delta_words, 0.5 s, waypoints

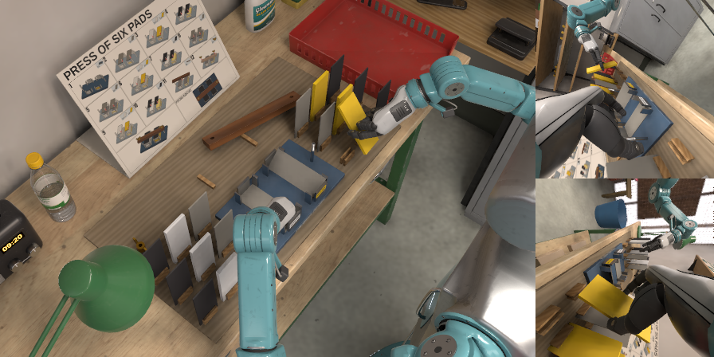R 208 1063 857, -56 71 44, -62 0 -78, 33, tips 15 14 125, 15 79 125, 6 45 63. L -5 1074 599, -29 93 23, -62 0 -79, 39, tips 15 -10 124, 15 -84 125, 6 -43 74. Base. Camera 2107, 0 83 55, 100 0 0

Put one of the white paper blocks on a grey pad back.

R left 84 down 11 near 59 tipnear 22 tipright 27 close 15t500511499i501489499m500500500 L left 25 down 14 near 80 tipaway 20 tipleft 25 open 1t500500500i500500500m500500499 B500500500
